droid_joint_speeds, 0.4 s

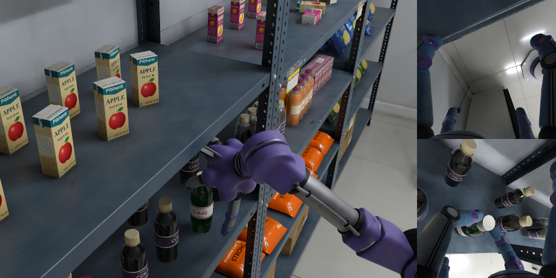R joints 17 -4 111 -6 -108 161, 647 -401 158, 49 -60 -63, -77 -64 0, 23, tips 0 -22 178, 135 0 166, 0 21 178, -136 0 166. L joints 49 0 55 48 -131 138, 736 259 29, 0 0 -100, 0 -100 0, 195, tips 0 110 179, 110 0 179, 0 -110 179, -110 0 179. Camera 579 504 800, 6 -86 -51, -100 -8 2

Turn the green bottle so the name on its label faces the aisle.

[-0.16, 0.38, 0.26, 0.67, 0.09, -0.33, 0.96, 0.000, 0.000, 0.000, -0.024, 0.000, 0.013, 0.000, 0.000, 0.000, 0.024, 0.000, 0.015, 0.00, 0.00, 0.00, 0.00, 0.00, 0.00, 0.00, 0.000, 0.000, 0.000, 0.000, 0.000, 0.000, 0.000, 0.000, 0.000, 0.000, 0.000, 0.000]
